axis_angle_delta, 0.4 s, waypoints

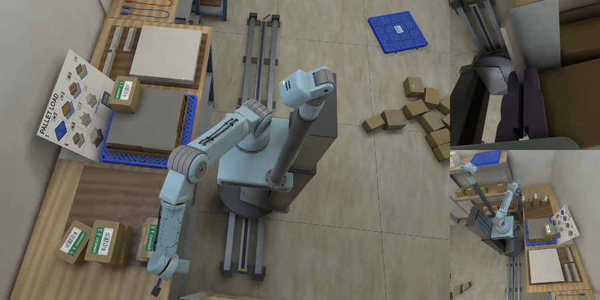R 318 573 128, 7 -1 -100, 100 1 7, 2. Base. Camera 109 619 1391, 4 -39 -92, -99 -12 0

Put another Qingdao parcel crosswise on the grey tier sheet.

position: 0.0 -0.1 1.2; rotation: -0.48 -0.86 -0.17 0.6; gripper: 0.0
base: 0.0 0.0 0.0
